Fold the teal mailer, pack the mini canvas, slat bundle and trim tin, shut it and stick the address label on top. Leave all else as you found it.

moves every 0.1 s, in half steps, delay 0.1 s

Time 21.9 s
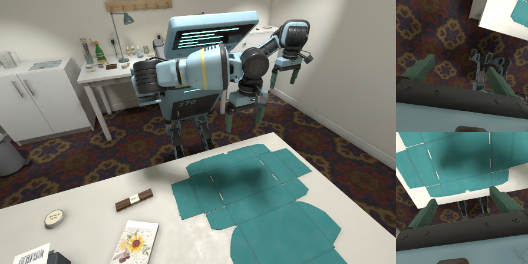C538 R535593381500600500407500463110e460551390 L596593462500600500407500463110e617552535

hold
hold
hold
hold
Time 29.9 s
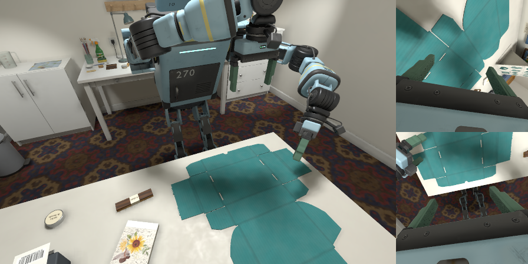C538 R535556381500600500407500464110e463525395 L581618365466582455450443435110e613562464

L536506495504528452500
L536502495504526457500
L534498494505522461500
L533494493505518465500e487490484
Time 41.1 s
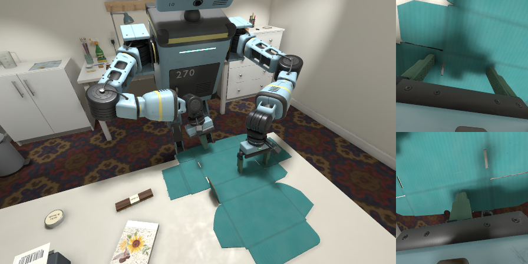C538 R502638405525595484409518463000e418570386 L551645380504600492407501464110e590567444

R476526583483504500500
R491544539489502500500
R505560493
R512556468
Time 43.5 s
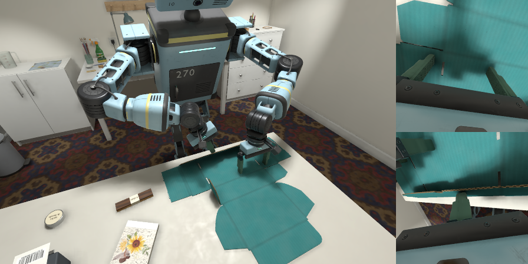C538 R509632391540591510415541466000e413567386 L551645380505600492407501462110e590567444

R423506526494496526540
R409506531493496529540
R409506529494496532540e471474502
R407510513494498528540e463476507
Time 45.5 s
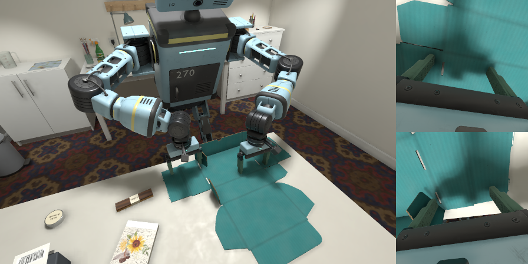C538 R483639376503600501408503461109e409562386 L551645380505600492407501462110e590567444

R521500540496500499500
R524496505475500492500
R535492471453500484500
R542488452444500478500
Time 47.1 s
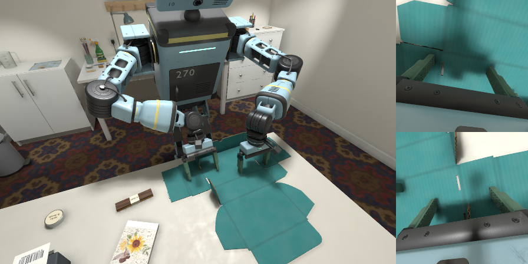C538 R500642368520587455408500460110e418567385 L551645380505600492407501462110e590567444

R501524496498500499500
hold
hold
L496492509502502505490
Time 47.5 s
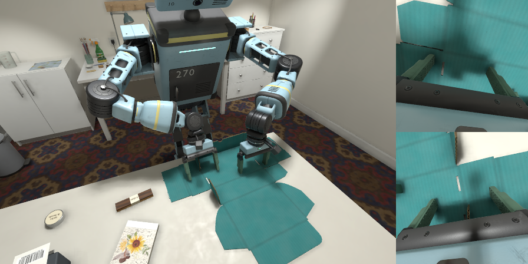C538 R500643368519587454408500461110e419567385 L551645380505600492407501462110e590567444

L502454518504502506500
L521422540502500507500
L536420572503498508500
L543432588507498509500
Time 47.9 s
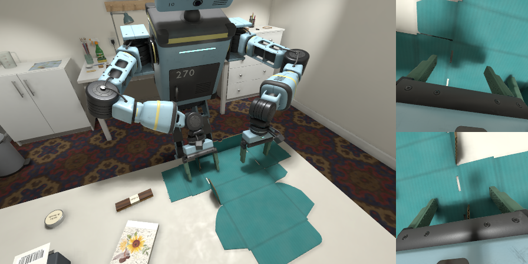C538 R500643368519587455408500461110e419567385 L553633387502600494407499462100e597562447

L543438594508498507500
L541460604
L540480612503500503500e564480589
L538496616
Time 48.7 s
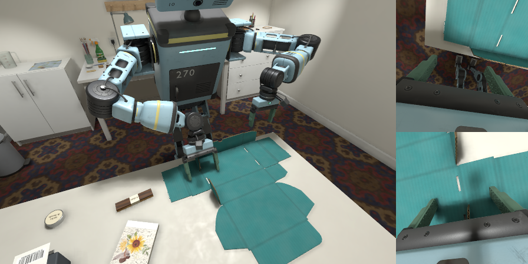C538 R500643368519587455408500461110e418567385 L568626432497600497408496461100e624555484

L513584501
L517556468e490518477
L521520442
L515502429
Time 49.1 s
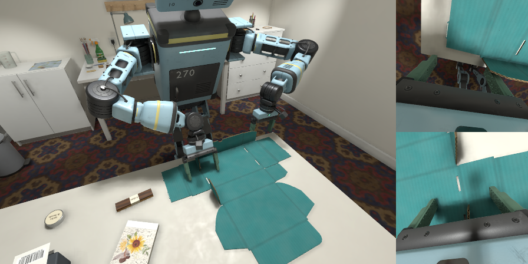C538 R500643368519587455408500461110e418567385 L572640430497600498408496461100e624562485

L507500428
L493500431
L476502435
L456502446
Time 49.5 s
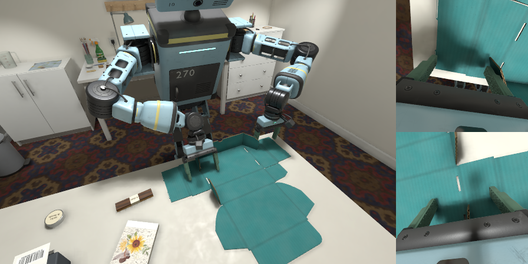C538 R500643368519587455408500461110e419567385 L572640415497600498408496461100e619562475

L444502463
L434502481
L435502496e474500466
L444502510
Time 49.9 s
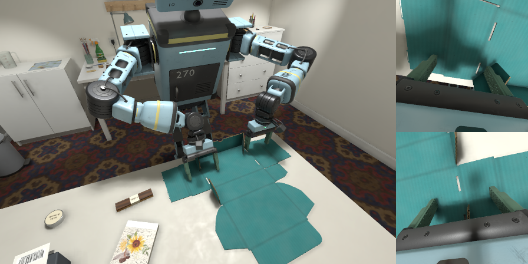C538 R500643368519587455408500461110e419567385 L559640409497600498408497461100e612564464

L463500513
L497500481501500503500
L530496439
L547494418499500502500
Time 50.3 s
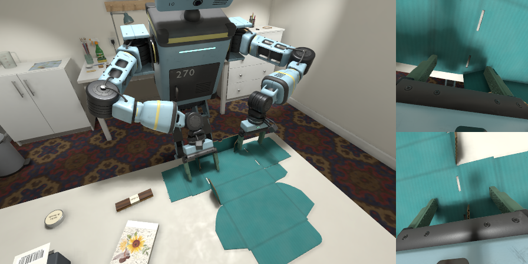C538 R500643368519587455408500461110e419567385 L554640407497600498408496461100e609564460

L551494415499500502500
L553494413499500502500
L553498413499500502500
L550506421497500501500
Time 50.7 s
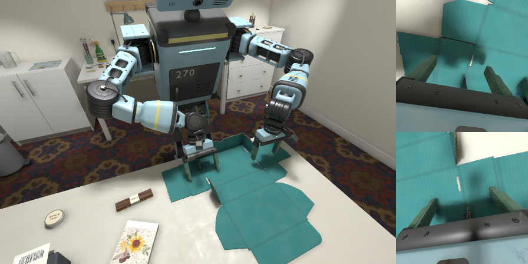C538 R500643368519587455408500461110e419567385 L565638388495600498408494461100e605564455

L541516434497500501500
L524526460
L508532486
L503530497
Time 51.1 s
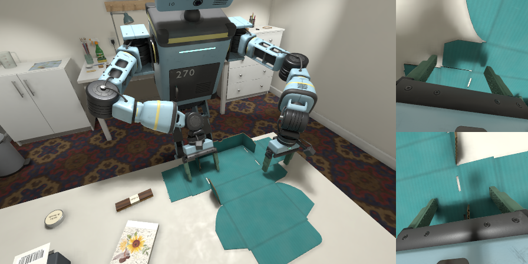C538 R500643368519587455408500461110e419567385 L572641377493600497408493461100e598566449

L503524499
L501516498
hold
hold
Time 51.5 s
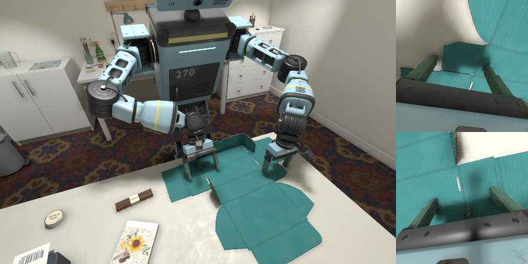C538 R500643368519587455408500461110e419567385 L572644377495600497408494461100e597568449

R501528496 L494508498
R501532496 L487506499
L480504496
L479502494
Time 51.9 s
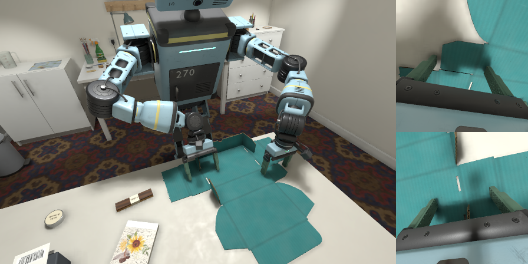C538 R500643368519587454408500461110e419567385 L571644377495600497408494461101e596568449

L484500492
L490498494
L490490494497500507500
L490482494496500511500
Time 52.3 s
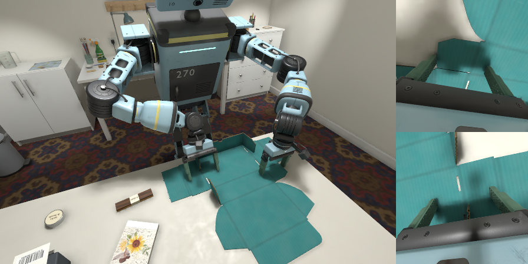C538 R500643368519587455408500461110e418567385 L569644377495600497408494461102e596568448

L488472493492500520500
L488464493488500530500
L486456492485500539500
L485454490483500543500
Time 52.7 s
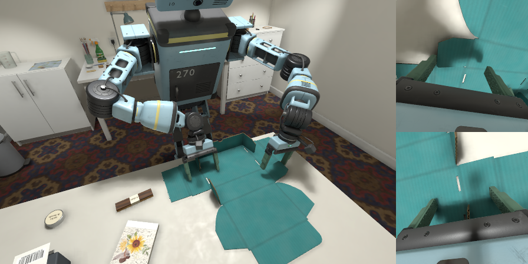C538 R500643368519587455408500461110e418567385 L569637377480597490410477462102e601568452

L479454488481502544500
L474458485482502540500e521512528
L459474480
L444492474499500504500
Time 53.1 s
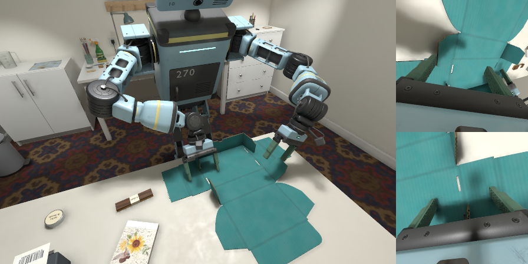C538 R500643368519587454408500461110e418567385 L566627376455587480420451466101e608569460

L428508470504502495500
L421522467506502491500
R501528496 L421542467506502490500
R501524496 L428560470507502488500
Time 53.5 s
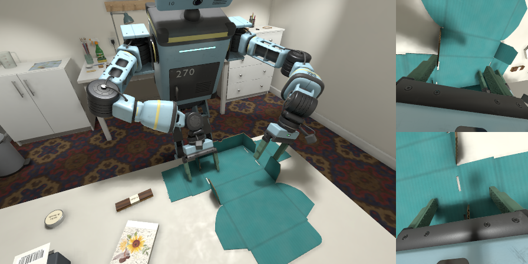C538 R500643368519587454408500461110e419567385 L555622370464592484415461464098e601564452

L445578476508500486500
L458580481506500485500
L464546482504500484500
L475538488507500483500
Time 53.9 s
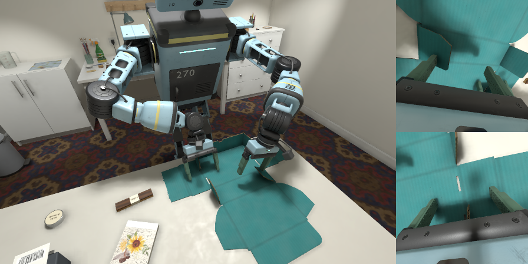C538 R500643368519587455408500461110e418567385 L543635366477597490411475462100e586567441

L490486494504500489500
L505426498503496499500
L528406505506480517500
L542422512511462537500
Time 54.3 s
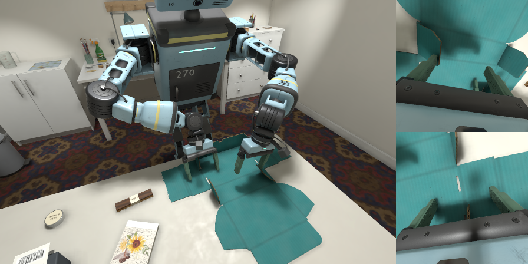C538 R500643368519587455408500461110e419567385 L542627365482598493411481459100e581563438

L558446516517452545500
L564466518520450548500
L573486522520446548500
L579502524520446547500
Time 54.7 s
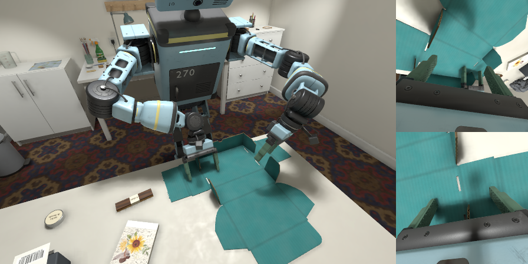C538 R500643368519587455408500461110e419567385 L554615370453588492442463427100e595562446

L584510526522446547500e558532566
L584514526522446547500
L575520523520446547500
L561530515520446547500
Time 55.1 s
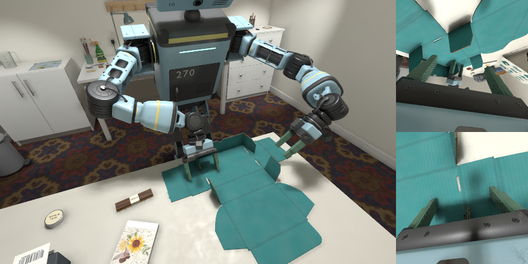C538 R500643368519587455408500461110e418567385 L572617376431569480491465407100e608570461

L532548502520446547500
L501568487520446547500
L482584480521446545500
L476582478520450542500
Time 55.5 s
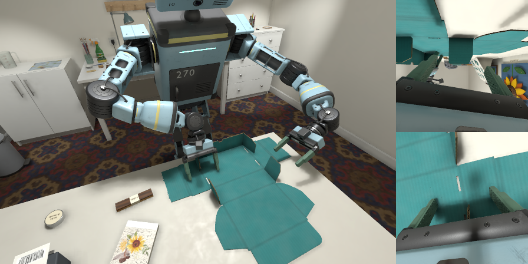C538 R500643368519587455408500461110e418567385 L576628376423547458540485410100e612582472

L484552485511470526500
L496520494503490508500
L501504496
hold
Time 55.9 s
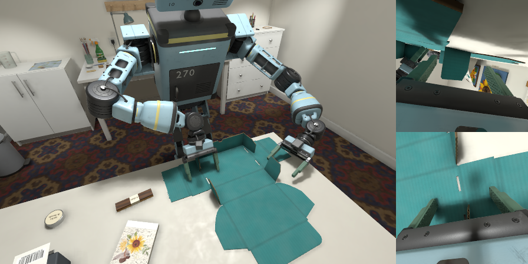C538 R500643368519587455408500461110e419567385 L573637373425539447558500418100e608591475

hold
hold
L500504496
L500504494
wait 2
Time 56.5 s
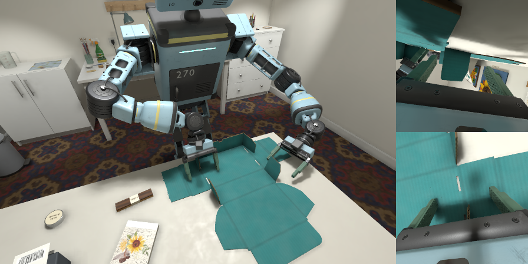C538 R500643368519587455408500461110e419567385 L573637373425539447557499418100e608591474

hold
R501530496 L474506490
R501534496 L446506479
R501536496 L435508475e483504478
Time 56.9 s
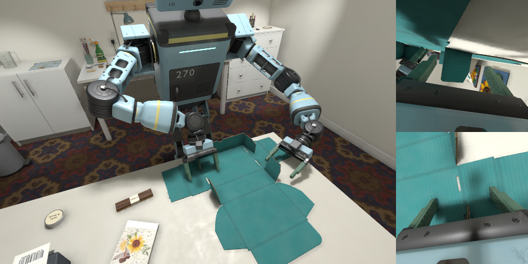C538 R500643368519587454408500461110e419567385 L569637372425539447557499418100e607592474

L440506477e486502480
L456506491501500503500e494502493
L473502509e507502509
L487484516
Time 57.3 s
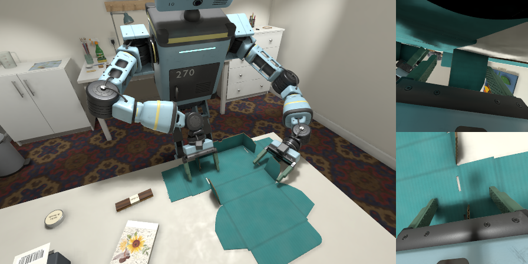C538 R500643368519587454408500461110e419567385 L557638370424539447557500418100e604592470

L490472520
L488466525
L486466529
L484470535
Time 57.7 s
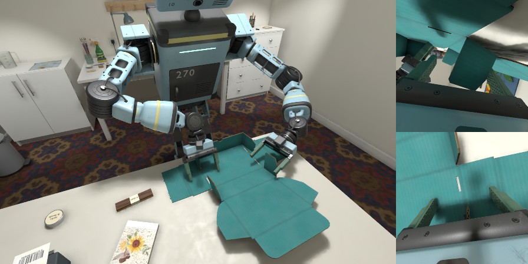C538 R500643368520587455409500459110e419567385 L555632375425539447558500418101e610590475

L483478538
L480486541
L478494545
L479506548502502501500
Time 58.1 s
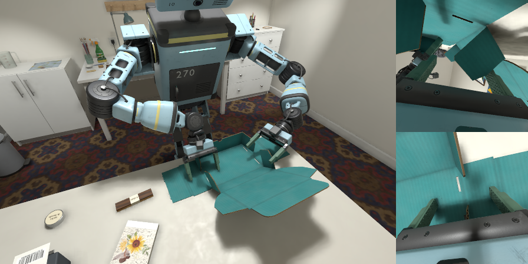C538 R500643368520587455409500459110e419567385 L552626383425539446558499419101e615586482

L479516548
L477526547
L480532541
L490530526
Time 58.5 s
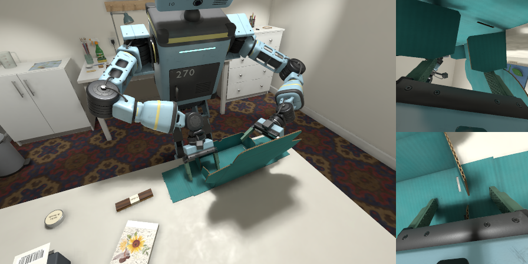C538 R500643368520587454409500459110e419567385 L547626393425538446558497418100e618585489

L496526509
hold
R495536496
L503520497
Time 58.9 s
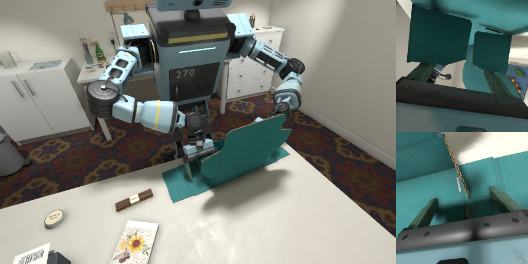C538 R500643368520587454409500459110e419567385 L546627395425538446557497418100e619585491

R495534496500504500460
R495524496500502500460 L500526504
R494512498500498500460 L496530511
R496510499500496500460 L498530510
R501510498498498499460
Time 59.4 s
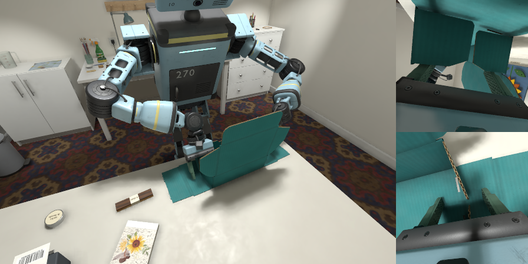C538 R500642368520587455409500458073e418567385 L545628397425537446557496418100e619585492

R499510497498500499460
R499510497500500500460 L502524501
R499510497500500500470
hold
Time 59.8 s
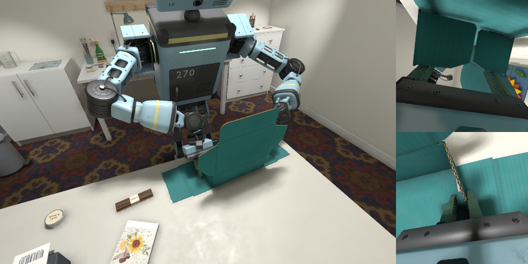C538 R500642368520587455409499458015e418566385 L545628397425537446557497418099e619585492

hold
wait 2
L504520500508500501500
L514494503507504498500
L528466511505512493500
